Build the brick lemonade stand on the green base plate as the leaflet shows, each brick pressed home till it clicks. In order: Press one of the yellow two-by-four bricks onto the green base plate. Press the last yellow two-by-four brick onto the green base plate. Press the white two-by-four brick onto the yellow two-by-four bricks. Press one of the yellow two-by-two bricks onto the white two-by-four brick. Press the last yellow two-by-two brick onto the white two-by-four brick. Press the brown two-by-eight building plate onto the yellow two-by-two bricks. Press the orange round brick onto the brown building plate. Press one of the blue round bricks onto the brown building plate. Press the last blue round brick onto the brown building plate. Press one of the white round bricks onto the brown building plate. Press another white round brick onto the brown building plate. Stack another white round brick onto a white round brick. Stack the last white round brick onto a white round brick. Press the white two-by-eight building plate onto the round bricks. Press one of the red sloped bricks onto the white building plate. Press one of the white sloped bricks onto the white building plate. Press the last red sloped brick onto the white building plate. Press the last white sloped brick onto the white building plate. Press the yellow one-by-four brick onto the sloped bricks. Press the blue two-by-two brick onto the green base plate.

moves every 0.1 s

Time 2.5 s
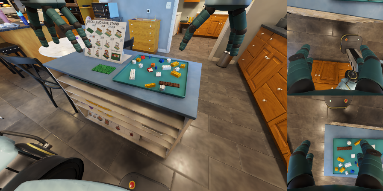C544 R546522326500600500405500533112t519434631i519566631m481566631r481434631e563499258 L441522331500600500595500467112t519566631i519434631m481434631r481566631e405501274 E519545

R501500498 L501499498
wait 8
R500499499t500501500i500499500m500499500r500501500
R500496499t500512500i500488500m500488500r500512500
R500494498
R501495498t500511500i500489500m500489500r500511500
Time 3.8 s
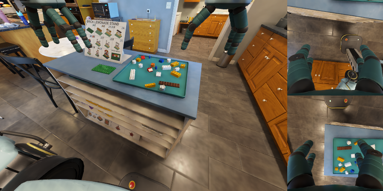C544 R546521326500600500405500533098t519443632i519558632m481558632r481442632e562499259 L441522331500600500595500467112t519566631i519434631m481434631r481566631e405501274 E519545

Rt500510499i500490499m500490499r500510499
Rt500511498i500490499m500490499r500510499
Rt500511494i500489496m500489496r500511496
Rt500514486i500488489m500488489r500512489
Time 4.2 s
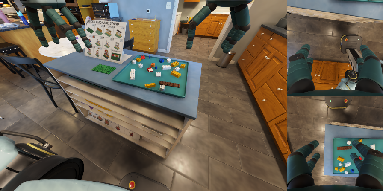C544 R546521326500600500405500533074t519456629i519546631m481546631r481454631e562499259 L441522331500600500595500467112t519566631i519434631m481434631r481566631e405501274 E519545

Rt500516483i500483482m500483482r500517482
Rt500513486i500485484m500485484r500515484
Rt500502498i500493495m500493495r500507495
R501499497t500508497i500488495m500488495r500512495
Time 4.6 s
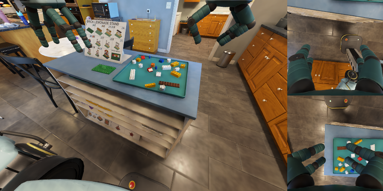C544 R546521326500600500405500533042t519471613i519529615m481529615r481471615e562499259 L441522331500600500595500467112t519566631i519434631m481434631r481566631e405501274 E519545

Rt500502499i500498499m500498499r500502499
Rt500511494i500486493m500486493r500514493
Rt500498498i500502497m500502497r500498497
Rt500503497i500494495m500494495r500506495
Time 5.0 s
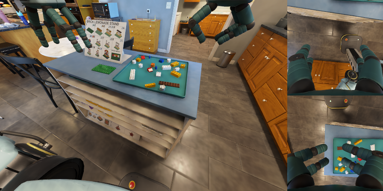C544 R546520326500600500405500533026t519478611i519521611m481521611r481479611e562499259 L441522331500600500595500467112t519566631i519434631m481434631r481566631e405501274 E519545

Rt500498499i500503498m500503498r500497498
Rt500497500i500505500m500505500r500495500
Rt500496501
R501498498 L500498499
